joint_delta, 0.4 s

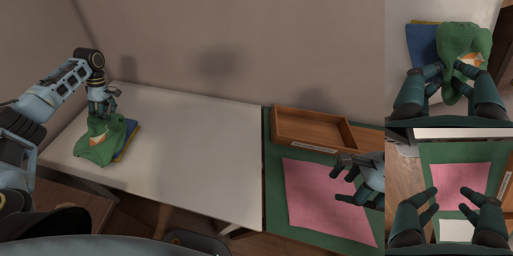R joints 119 90 -114 132 93 -93 44, 345 -326 191, 0 0 -100, 100 -2 0, 40, tips 19 -28 131, 19 28 131, -19 28 131, -19 -28 131. L joints 60 58 -52 65 72 -112 4, 460 471 120, -31 -1 -95, -95 -3 31, 1, tips 19 9 128, 19 -7 127, -19 -11 129, -19 8 128. Torso joints 680. Base. Head 14 52. Camera 127 19 594, 60 15 -78, 25 -97 0

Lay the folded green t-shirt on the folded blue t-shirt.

R500500500500500500500501t500500500i500500501m500500500r500500500 L519449486418466531467499t500480489i500528481m500532479r500470479 B500500500
